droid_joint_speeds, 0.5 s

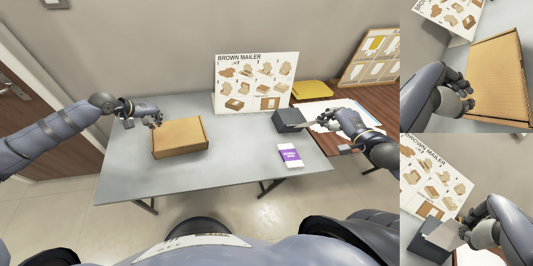R joints -67 64 48 114 164 6 -91, 454 -516 185, 61 -1 -79, 79 -3 61, 0, tips 16 41 123, 21 51 125, 5 52 125, -12 46 120, -28 49 109. L joints 60 50 -69 104 75 -51 -6, 541 136 134, 4 -6 -100, -58 81 -7, 8, tips 15 -36 124, 21 -58 125, 4 -59 125, -12 -59 122, -28 -61 109. Torso joints 725. Base. Head -6 54. Camera 123 -8 627, 59 -6 -81, -11 -99 0

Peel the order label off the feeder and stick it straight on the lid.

[0.62, -0.21, -0.66, 0.33, -0.70, 0.26, 0.37, 1.00, 0.000, 0.000, 0.000, 0.000, 0.000, 0.000, 0.000, 0.000, 0.000, 0.000, 0.000, 0.000, 0.000, 0.000, 0.000, 0.00, 0.00, 0.00, 0.00, 0.00, 0.00, -0.01, 0.92, 0.000, 0.000, 0.000, 0.000, 0.000, 0.000, 0.000, 0.000, 0.000, 0.000, 0.000, 0.000, 0.000, 0.000, 0.000, 0.002, 0.000, 0.000, 0.000, 0.00, 0.00]
